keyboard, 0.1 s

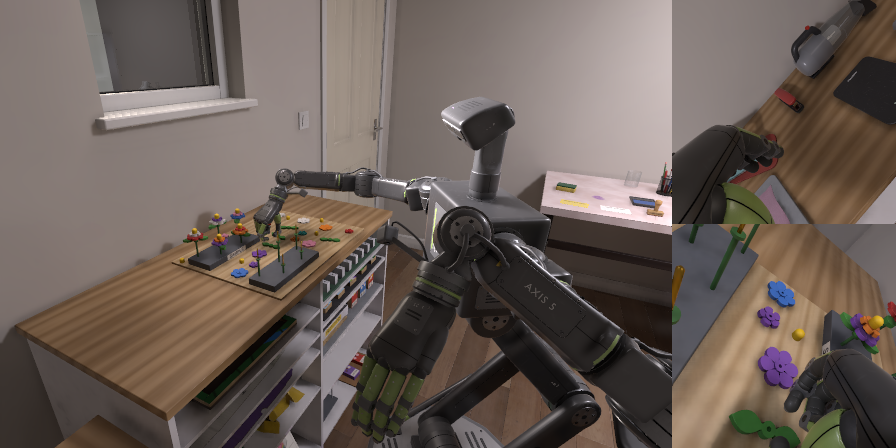R -225 602 1253, 0 100 0, -59 0 -81, 13, tips 18 27 106, 18 66 108, 6 44 74, -10 40 66, -21 39 59. L 76 400 381, 0 100 0, 70 0 71, 96, tips 15 12 123, 21 -106 124, 4 -106 125, -13 -107 122, -28 -104 102. Base. Camera 637, 0 40 92, 100 -1 0

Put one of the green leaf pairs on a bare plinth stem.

R> f3
